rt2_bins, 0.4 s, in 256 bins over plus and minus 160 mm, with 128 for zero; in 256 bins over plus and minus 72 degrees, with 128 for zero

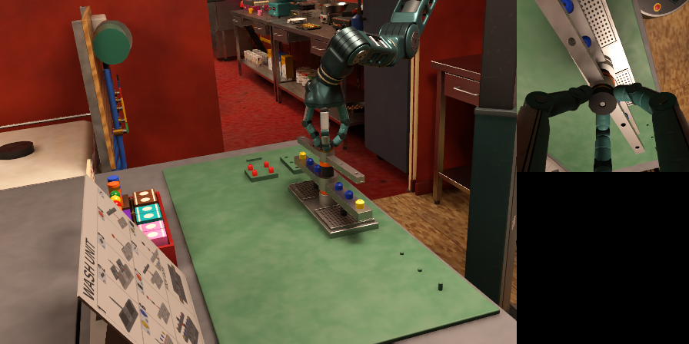R 175 535 1065, -1 0 -100, -100 9 1, 28, tips 0 -23 152, 20 11 152, -18 11 152. Base. Camera -399 1629 1487, 54 -76 -37, -83 -55 -9

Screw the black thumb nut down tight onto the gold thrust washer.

0 128 128 128 128 128 83 206 128 121 130 138 134 132 118 133 132 128 128 128
